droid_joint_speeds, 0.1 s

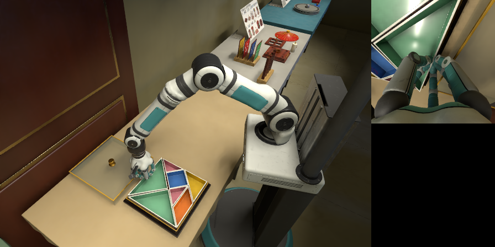R joints -16 51 92 4 42 68, 588 163 828, -10 2 -99, 57 -82 -7, 3, tips 0 -12 145, 8 -2 147, 5 7 147, -4 7 146, -11 -5 145. Torso joints 720. Base. Camera 285 783 1805, 14 -71 -69, -98 -21 2

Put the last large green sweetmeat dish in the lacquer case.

[0.00, 0.00, 0.01, 0.00, -0.02, 0.00, 0.88, 0.000, -0.045, 0.049, 0.075, -0.022, 0.089, 0.045, 0.061, 0.085, -0.043, 0.057, 0.085, -0.055, -0.049, 0.070, 0.000, 0.000, 0.000, 0.00]
